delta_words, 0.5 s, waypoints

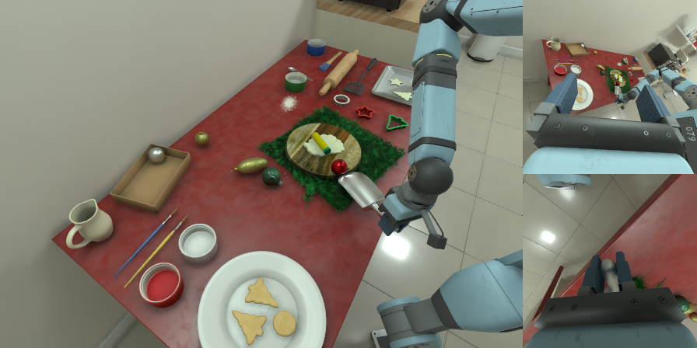R 319 594 333, -11 99 -8, -93 -13 -34, 22. L 86 60 -103, -34 27 90, 82 -38 42, 94. Camera 657, 0 77 64, 100 0 0

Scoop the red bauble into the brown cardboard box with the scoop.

R left 70 up 30 near 30 tipaway 11 ccw 1 tipright 5 close 21 L left 1
